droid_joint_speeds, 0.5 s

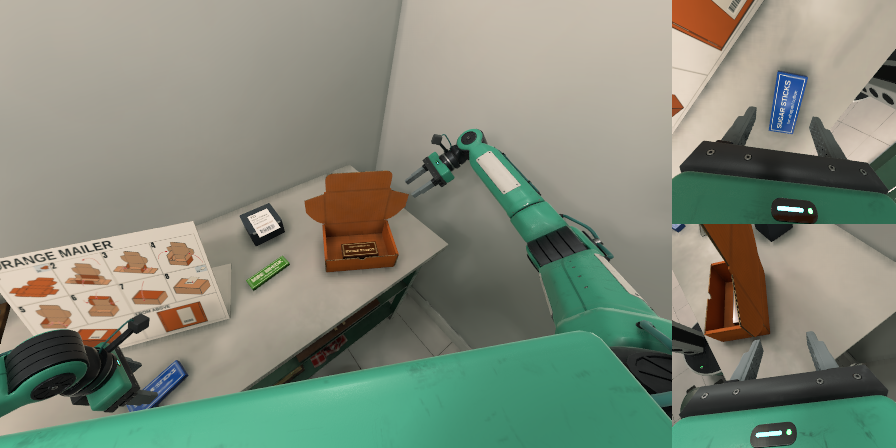R joints 53 44 -37 64 100 -92 -78, 690 -364 175, 3 70 -71, 100 -5 -1, 62. L joints 79 98 -117 143 58 -67 3, 258 398 78, 0 0 -100, -75 -66 0, 76. Torso joints 744. Base. Head -9 49. Camera 132 -12 672, 65 -10 -75, -15 -99 0

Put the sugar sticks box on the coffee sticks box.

[0.00, 0.00, 0.00, 0.00, 0.00, 0.00, 0.00, 0.44, -0.11, -0.11, -0.10, -0.09, -0.18, 0.15, 0.12, 0.31, 0.000, 0.000, 0.000, 0.000, 0.00, 0.00]
